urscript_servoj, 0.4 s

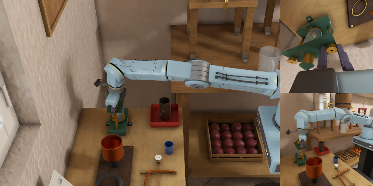R joints -3 75 -37 27 11 90 151, 808 -53 165, 13 -1 -99, 18 98 1, 25. Torso joints 582. Camera 545 1181 1224, 10 -78 -62, -100 -7 -6
servoj([-0.0577, 1.3159, -0.6513, 0.4746, 0.1878, 1.5698, 2.6269])
rq_move(165)
set_torso([0.582])

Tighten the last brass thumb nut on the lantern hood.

servoj([-0.0601, 1.3142, -0.6588, 0.4811, 0.1906, 1.5669, 2.6684])
rq_move(114)
